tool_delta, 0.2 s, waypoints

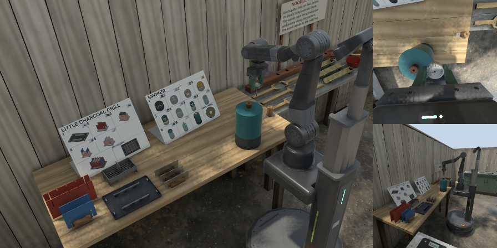R 292 1007 1640, 0 100 1, 82 -1 57, 41. Base. Camera 1331, -5 60 80, 100 8 0

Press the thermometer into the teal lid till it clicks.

R485457476501500500490 B500500500
